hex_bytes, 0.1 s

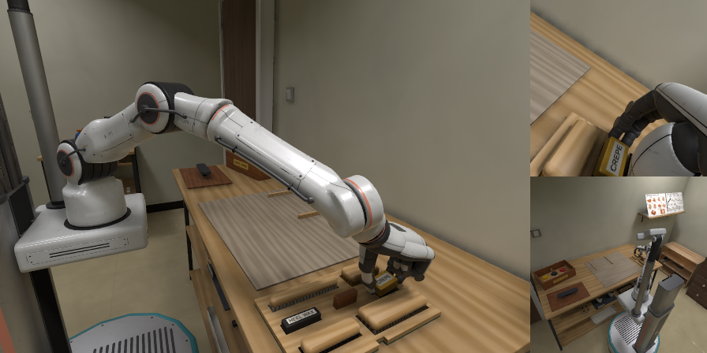R 274 399 517, 11 98 15, 89 -16 43, 51, tips 20 30 176, 34 102 178, 9 103 178, -14 61 80, -31 59 72. Base. Camera 440, 0 29 96, 100 -1 0

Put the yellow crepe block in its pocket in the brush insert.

7E38047EC86D7AE816BB9800800800800800800800800800800800800800800800800800800
